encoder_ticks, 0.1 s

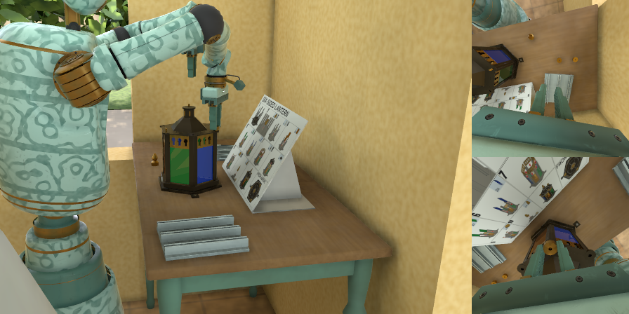R joints 126 5 -121 87 143 -78 131, 487 -2 985, 0 0 -100, -65 -76 0, 25. L joints 109 52 -79 90 151 -140 -120, 515 318 1102, -1 0 -100, 56 83 0, 17. Torso joints 291. Base. Camera -41 -1388 1336, 38 88 -29, 92 -39 2
3478,2107,674,3043,3670,1160,3540,25,3294,2636,1146,3069,3766,450,680,17,291,0,0,2048

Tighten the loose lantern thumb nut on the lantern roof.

3476,2106,675,3040,3670,1159,3539,0,3293,2636,1147,3068,3765,450,679,17,291,0,0,2048
